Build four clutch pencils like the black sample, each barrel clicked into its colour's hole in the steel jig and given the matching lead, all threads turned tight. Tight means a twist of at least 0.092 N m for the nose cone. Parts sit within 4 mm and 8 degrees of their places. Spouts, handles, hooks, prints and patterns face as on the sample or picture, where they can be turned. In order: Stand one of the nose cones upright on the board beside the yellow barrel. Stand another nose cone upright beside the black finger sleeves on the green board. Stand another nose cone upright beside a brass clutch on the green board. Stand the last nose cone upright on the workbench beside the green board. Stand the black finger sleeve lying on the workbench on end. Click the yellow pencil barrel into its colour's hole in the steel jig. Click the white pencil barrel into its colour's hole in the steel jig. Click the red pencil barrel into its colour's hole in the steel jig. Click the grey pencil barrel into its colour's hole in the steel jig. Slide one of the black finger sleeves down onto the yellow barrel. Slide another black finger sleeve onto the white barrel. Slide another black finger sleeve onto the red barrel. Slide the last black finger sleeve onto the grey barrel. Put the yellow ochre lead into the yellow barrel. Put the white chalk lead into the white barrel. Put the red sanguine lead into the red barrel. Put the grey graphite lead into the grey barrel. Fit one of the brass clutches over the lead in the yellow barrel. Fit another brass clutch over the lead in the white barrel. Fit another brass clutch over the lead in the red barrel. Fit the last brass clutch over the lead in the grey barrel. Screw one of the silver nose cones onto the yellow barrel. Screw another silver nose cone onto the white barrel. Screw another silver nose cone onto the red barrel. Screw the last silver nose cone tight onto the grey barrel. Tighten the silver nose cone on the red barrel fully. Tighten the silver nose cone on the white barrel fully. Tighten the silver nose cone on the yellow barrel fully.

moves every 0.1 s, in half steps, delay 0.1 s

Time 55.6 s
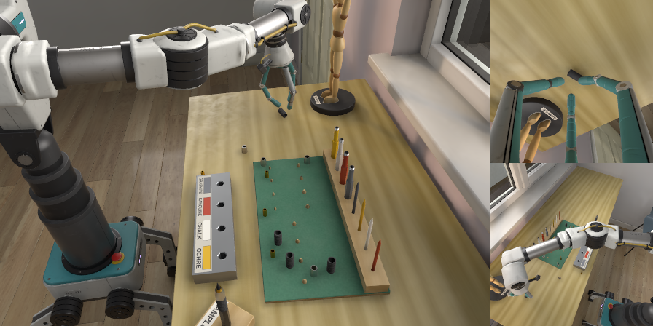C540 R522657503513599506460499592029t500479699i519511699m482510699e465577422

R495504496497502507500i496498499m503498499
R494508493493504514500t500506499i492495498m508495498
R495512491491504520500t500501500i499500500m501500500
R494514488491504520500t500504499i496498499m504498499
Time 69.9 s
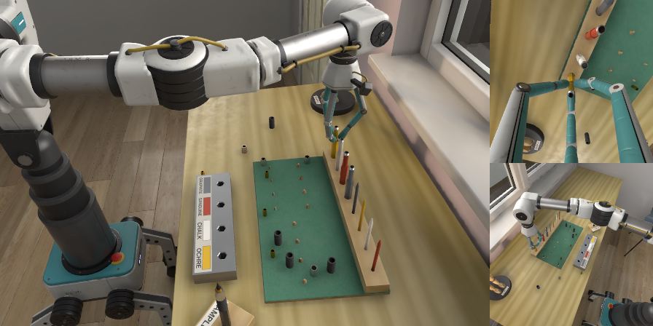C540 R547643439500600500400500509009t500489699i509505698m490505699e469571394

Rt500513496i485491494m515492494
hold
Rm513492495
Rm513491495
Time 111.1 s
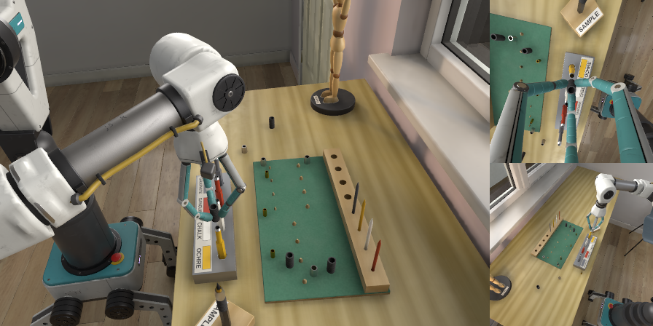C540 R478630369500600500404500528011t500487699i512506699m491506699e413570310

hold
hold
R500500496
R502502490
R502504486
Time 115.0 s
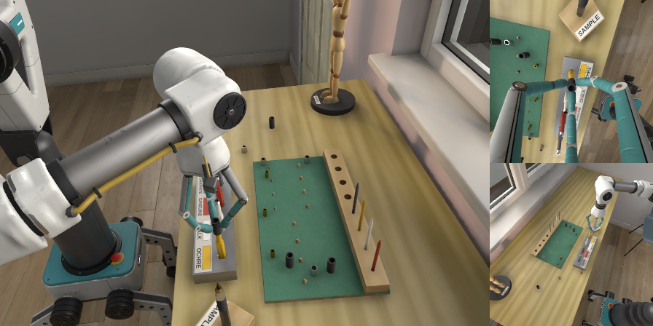C540 R478632366500600500404500528015t500486698i513507699m489507699e411570309

R497462501m502499499
R497478501m498501499
Rt500499500i501500500m496502500
Rt500500501i498499500m501499501
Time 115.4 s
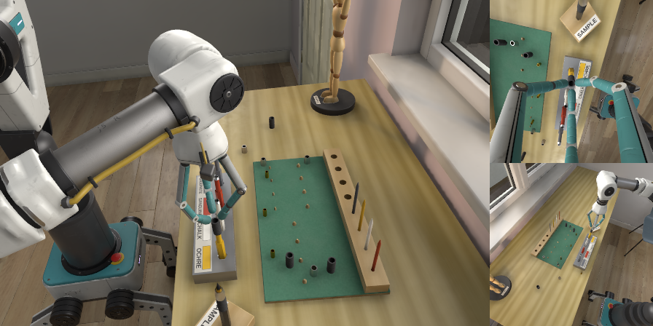C540 R478627366500600500404500528015t500486698i513507699m489507698e412569309

Rt500502501i496498500m502498501
hold
Rt500504500i496498500m503498500
Rt500501499m503498499
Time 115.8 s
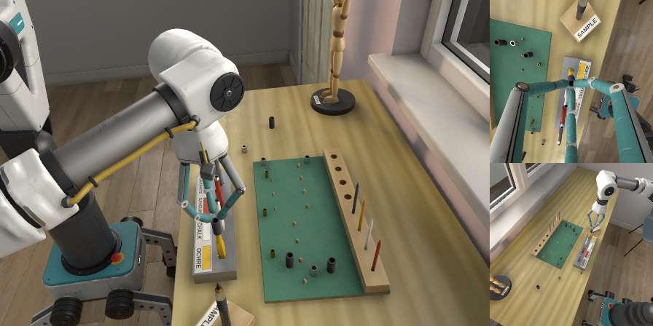C540 R478627366500600500404500528008t500489699i509505699m491505699e412569309

Rt500505498i494497497m507496497
Rt500499500i499500500m501500500
Rt500503500i496498499m504498499
Rt500503500i496498499m504498499
Rt500504499i495497498
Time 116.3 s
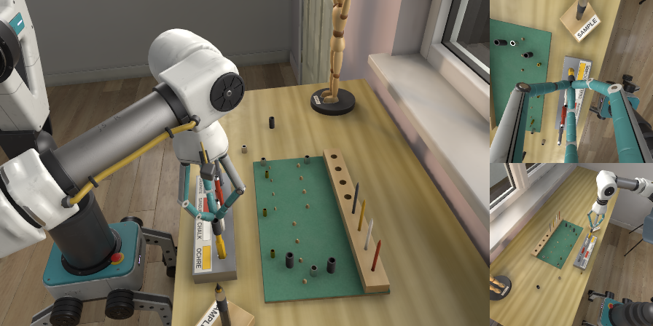C540 R478627366500600500404500528001t500491698i506503698m495503698e412569309

Rt500498501i501501501m499501501
Rt500501500i497498499m503498499
Rt500499501i502501501m498501501
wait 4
R498498504
hold
hold
R497508501
R497518501
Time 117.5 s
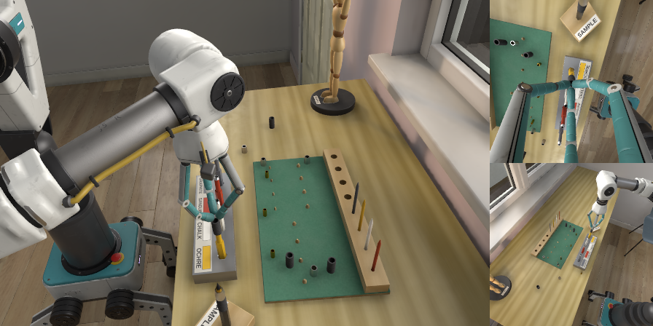C540 R478627366500600500404500528003t500491699i507504699m493504699e412569309

R497526501
R498528504501498498500
R498528504
R498532504m499501501
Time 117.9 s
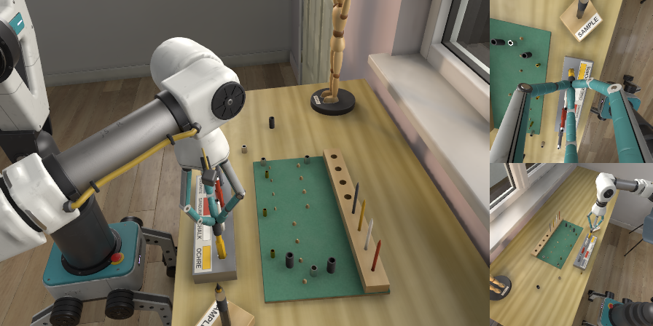C540 R478631366500600500404500528003t500491699i507504699m493503699e411570309

R499532502
R499532502
R499526502m498501501
R499520502i499501501m498502501
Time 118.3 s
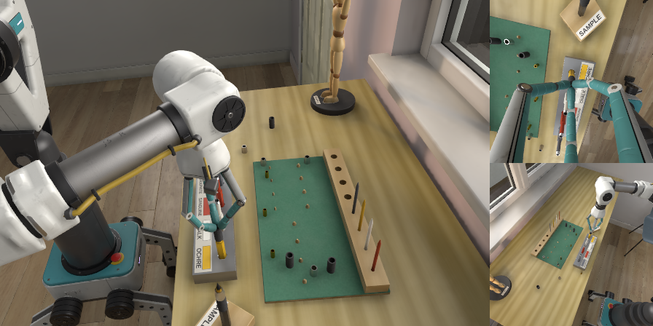C540 R478636367500600500404500527003t500491699i508504699m494504699e411571309

R499516502
hold
Rt500501500i499500501m502499500
Rt500505498i495497498m509495496
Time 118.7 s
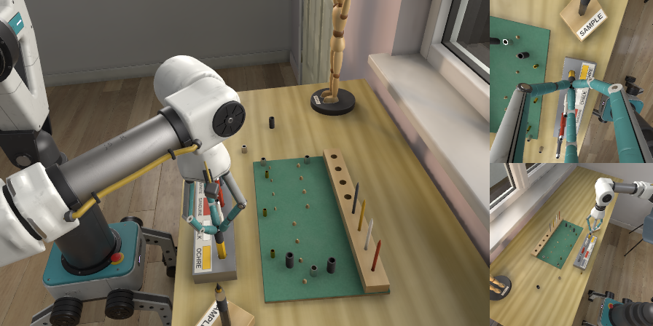C540 R479637366501600500404501527006t500491700i508504699m491505700e411571309

Rt500506498m510494496
Rm509495496
R496506503t500503499i497499500m504498499
R496498503t500499500i500500501m499500501
R496494503m498501501
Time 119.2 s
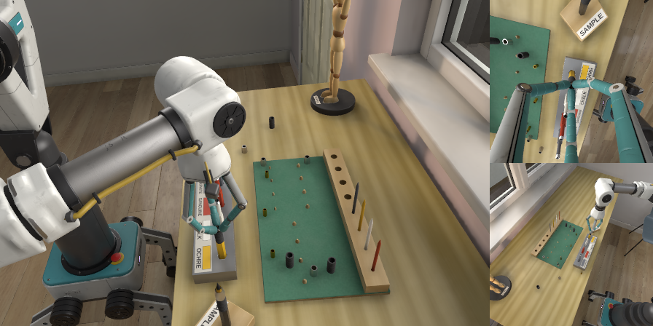C540 R479637367501600500404501527006t500491699i508504698m491505700e411571309

R497492501t500498500i501501500m498501500
R497500501t500498500i502501500m498501500
R496512503t500497500i503502500m497502500
R496524503t500493500i507504501m494504500
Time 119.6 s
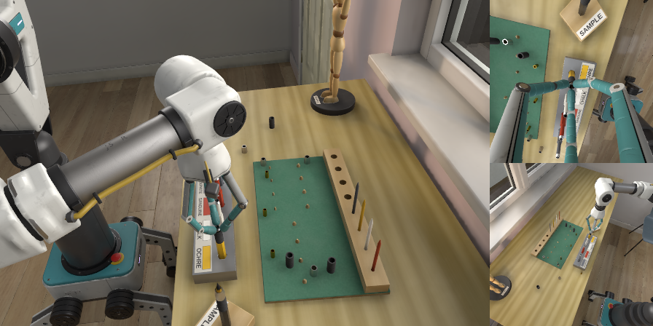C540 R479637366501600500404500527011t500488699i510505698m489506700e411571309

R496530503
R499528502t500495500i505504501m497502499
R499516502i501501500
hold
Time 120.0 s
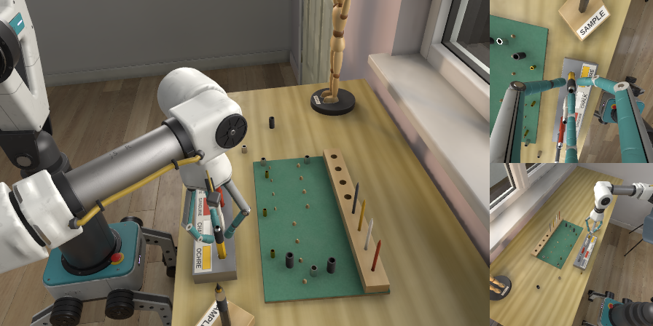C540 R479642367500600500404500527024t500481699i516510699m484509699e410572309

hold
Rt500504500i497498500m504498500
hold
Rt500504500
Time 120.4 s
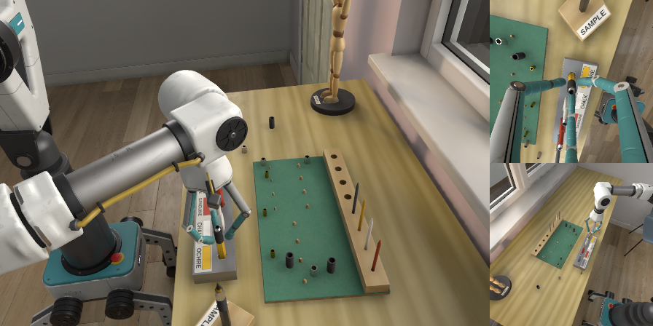C540 R479642367500600500404500527019t500484699i514508699m487508699e410572309

Rt500504500i497498500m502498500
Rt500506498i492496497m508495497
Rt500501500i499500500m501499500
Rt500504499i496498499m505497499
Rt500512496i486491495m514492494
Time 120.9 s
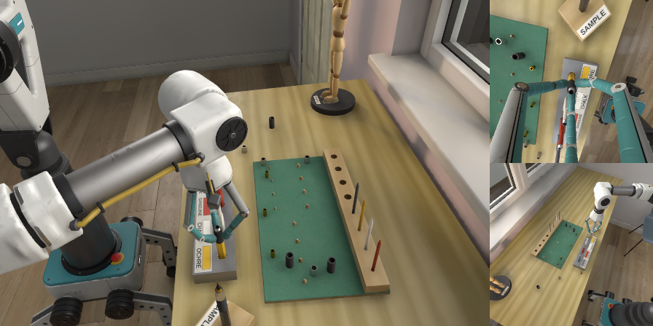C540 R479642367500600500404500527014t500487699i512507699m489507699e410572309

Rt500520492i476485489m524486488
Ri477486489
Rt500516494i480488491m521488491
Rt500514494i481488491m520489491
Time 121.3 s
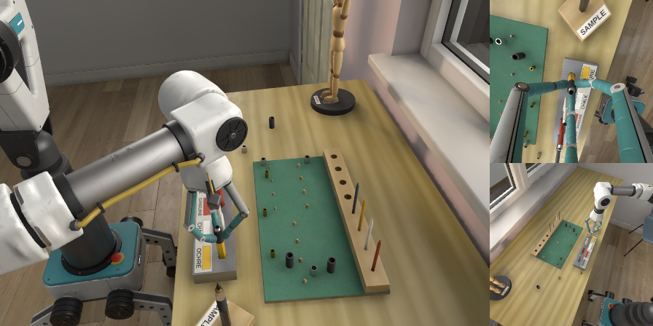C540 R479642367500600500404500527010t500489698i510506699m490506699e410572309

Rt500522491i471482485m530483485
Rt500526489i467480482m534481482
R496498503i466479481m535481481
Rt500526489
R496500503
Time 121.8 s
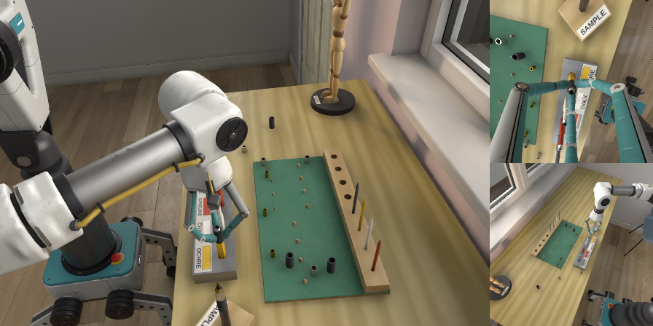C540 R478642367501600500404500527009t500490698i510506698m491506698e410572309

R499502502
R499506502
R499512502
R499516502
R497520501
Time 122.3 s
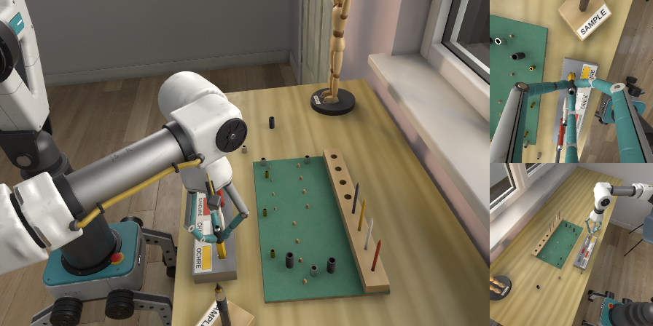C540 R479643367501600500404501527009t500490698i511506698m491506698e410572309

R497522501
hold
hold
hold
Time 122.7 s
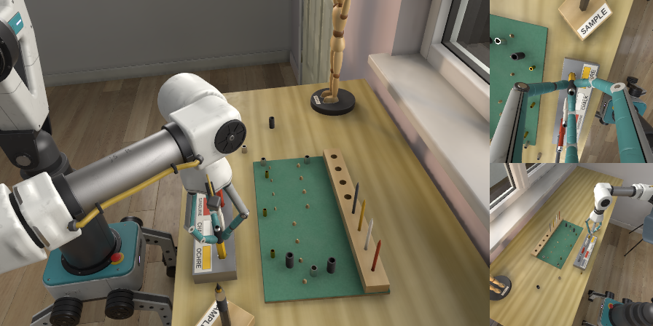C540 R479643367501600500404501527009t500490698i511505698m491506698e410572309

R497512501t500514495i482490493m517489493
R497506501t500499500i500500501m500500501
R497500501i501500500m499500500
R497492501
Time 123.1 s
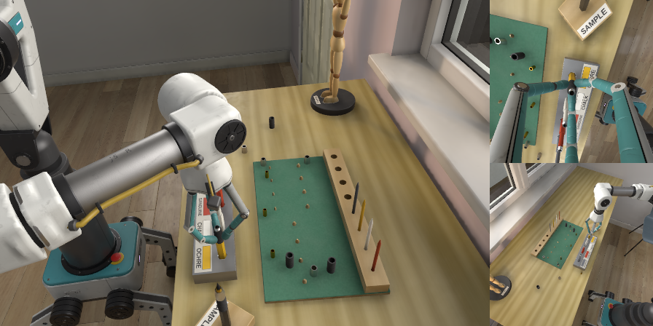C540 R479643367501600500404501527012t500488698i512506699m490507698e410573309

R497476501t500500499m500500499
R497458501t500499500i501500500m500501500e500486500
R504434502t500494500i505503500m495503500e503480499
R515420501t500492502i506505501m493503501
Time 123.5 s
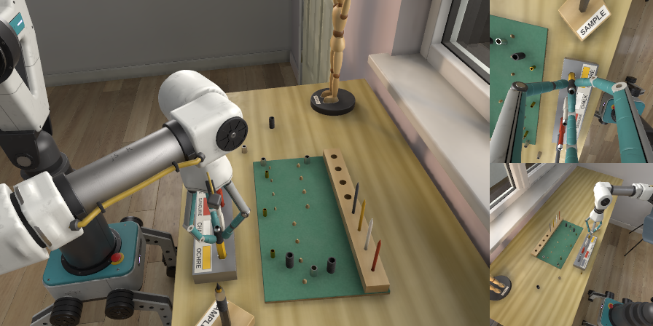C540 R479640366501600500404500527015t500487698i513507698m488508698e411571309

R548436496i505504501m493503501
R583464493i502502501m497501501
R606502491t500499500
R613530490t500499500
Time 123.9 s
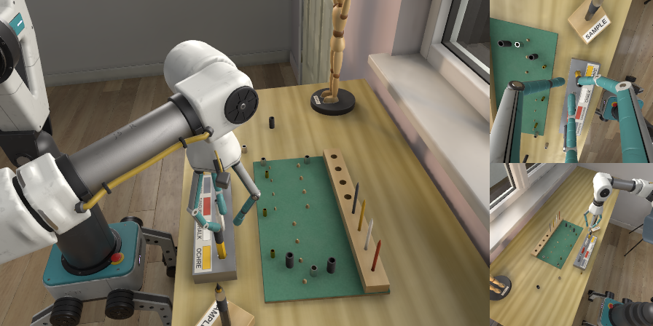C540 R488631366500600500404500527029t500480699i519511699m482511699e419571313

R609554490
R600568490
R581580492
R560582495
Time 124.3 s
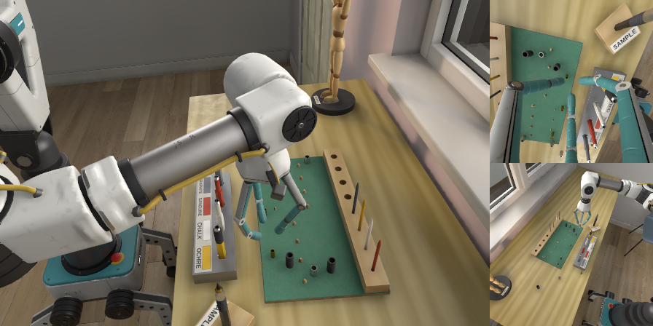C540 R506640364499600501404499527030t500479699i519511700m482511700e429575320

R535572497
R518556500
R506532501
hold
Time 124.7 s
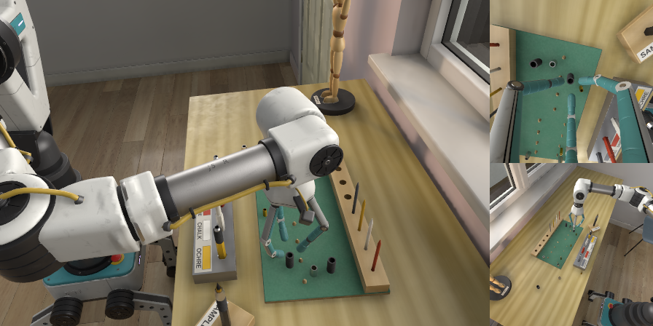C540 R512652363500600500404500527030t500479699i519511700m482511700e432579323

hold
hold
hold
R499514502t500504500i496498500m503498500
R499528502t500504499i495497498m505497498
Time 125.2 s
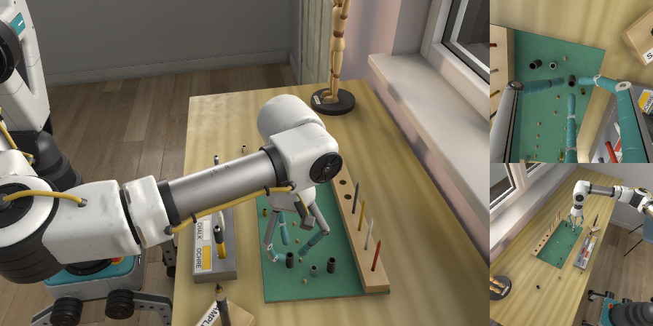C540 R512653363500600500404500527030t500479699i519511700m482511700e432579323

R496540503t500501500i498499500m502499500
R496540503t500504500i496498500m504498500
R496528503t500503501i498499501m502498501
Rt500504500i496498500m503498500
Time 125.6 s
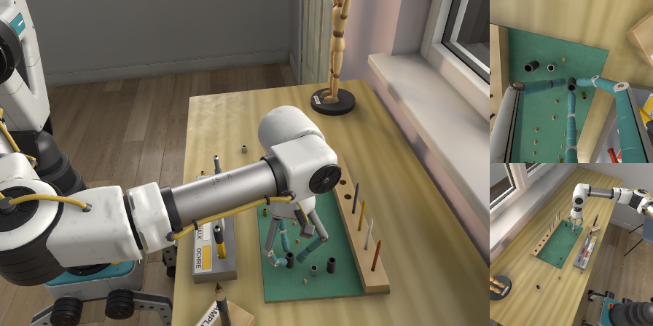C540 R512659363500600500404500527020t500483699i514508699m486508699e432581323

Rt500501500i499499500
Rt500505498i493496497m507496497
Rt500502500i499499500m501499500
Rt500503499i496498499m503498499
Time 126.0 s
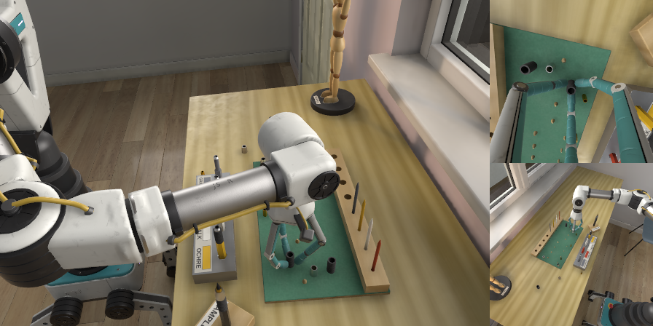C540 R512660363500600500404500527013t500487699i511507699m489506699e432582323

Rt500507498i491495497m509495497
Rt500511496i485491494m515491494
R499498502
Rm514492494
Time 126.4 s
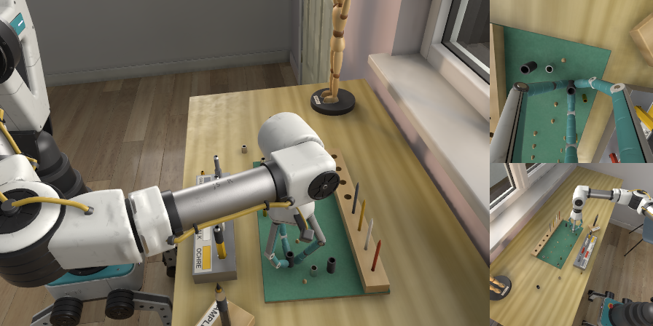C540 R512660363500600500404500527011t500488698i510506699m490506699e432582323

R497488501
R496472503
R490448506
R481426513
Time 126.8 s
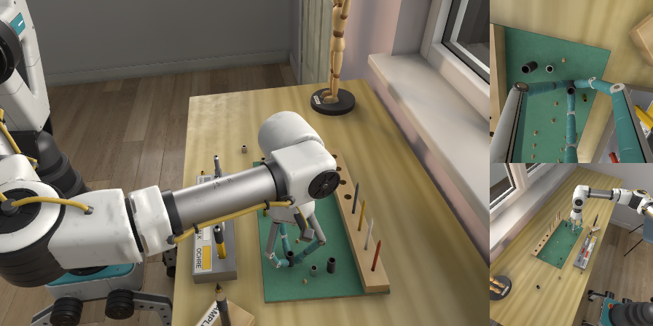C540 R512658363501600500404500527011t500488698i510506699m490506699e432581323

R464412525
R443406537
R425412551
R412420560e476472480
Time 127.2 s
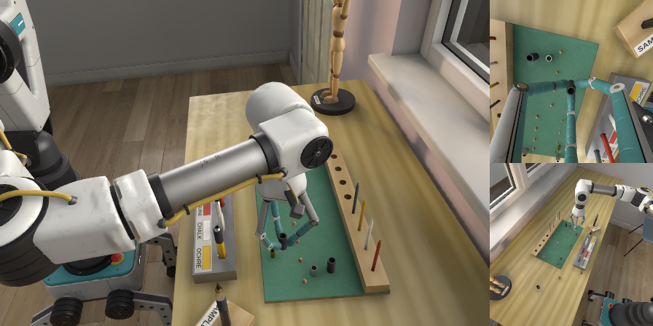C540 R506645367501600500404501527011t500488698i510506699m490506699e429576320

R403432564
R397440568
R400450565
R405456564501500503500
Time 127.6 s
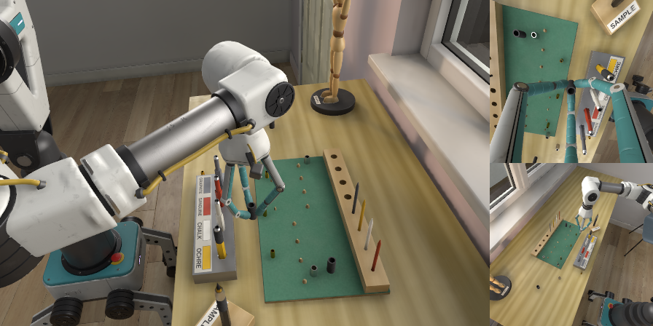C540 R491634378501600500404501527011t500488698i510506699m490506699e425573317

R420468553
R436482542
R458492529
hold
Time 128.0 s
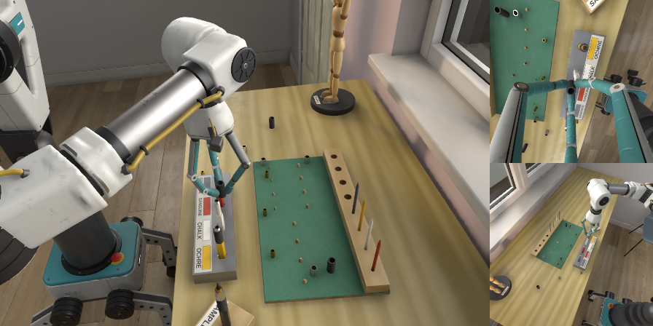C540 R478629386501600500404501527011t500488698i510506699m490506699e425572316

hold
hold
hold
Ri487491494m514493494
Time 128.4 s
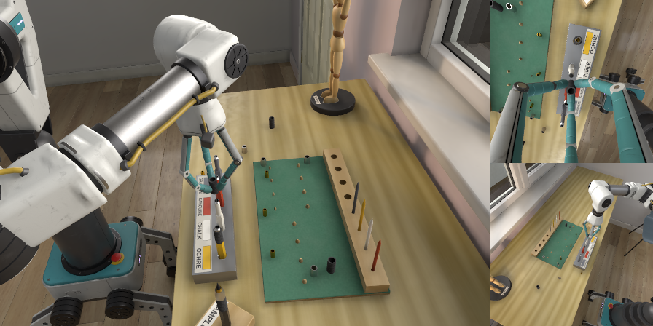C540 R476629387500600500404500527011t500488698i510506699m490506699e425572316

R497498501
R500500496
R502502490
R504504487
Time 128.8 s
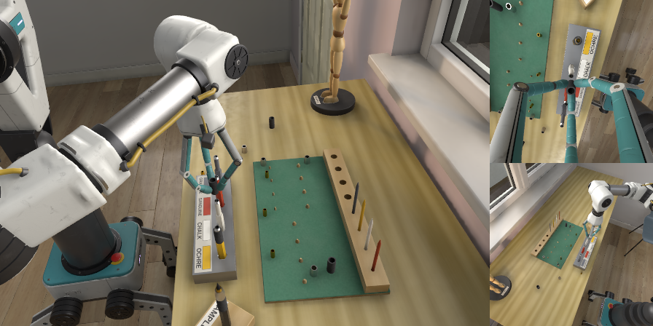C540 R477630386500600500404500527010t500488698i510506699m490506698e424572316

R504506487
R502510492
R500512496
R498516499
